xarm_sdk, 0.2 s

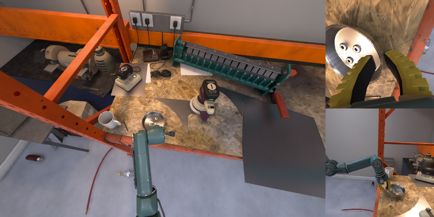R 442 89 226, 31 14 -94, -86 -38 -34, 19. Base. Head 10 62. Camera 263 11 896, 46 8 -88, 17 -98 0
arm.set_servo_cartesian([441.8, 88.6, 226.5, -160.2, 0.2, -66.0])
arm.set_gripper_position(177)
base.move(0.0, 0.0, 0.0)
head.move(10.1, 62.1)

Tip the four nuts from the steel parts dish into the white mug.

arm.set_servo_cartesian([449.1, 92.0, 205.6, -160.2, 0.1, -65.8])
arm.set_gripper_position(166)
